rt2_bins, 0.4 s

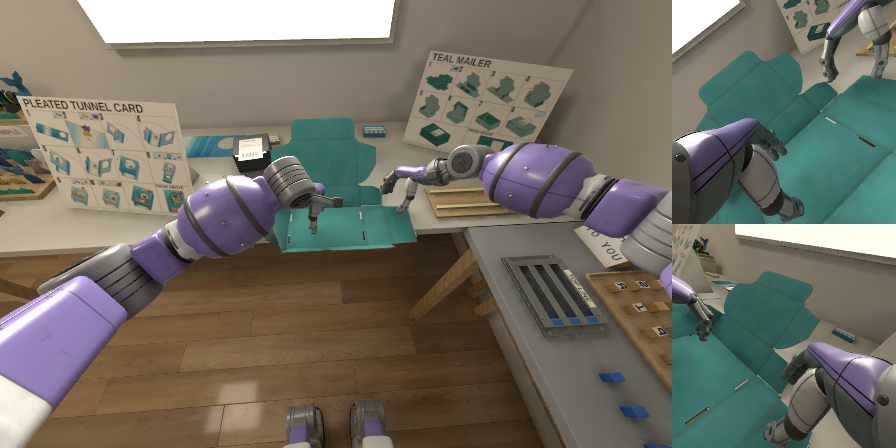R 574 -194 856, -13 32 -94, 94 35 -1, 65, tips 15 6 124, 21 87 125, 4 87 126, -12 87 122. L 520 21 861, -8 2 -100, -98 20 8, 65, tips 15 -7 124, 21 -87 125, 4 -87 125, -12 -88 122. Base. Camera 150 -5 1329, 59 -4 -80, -7 -100 0

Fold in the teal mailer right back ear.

0 153 109 118 150 134 88 81 128 128 128 128 128 128 128 128 128 128 128 128 130 126 109 128 130 124 82 128 128 128 128 128 128 128 128 128 128 128 128 128 128 128
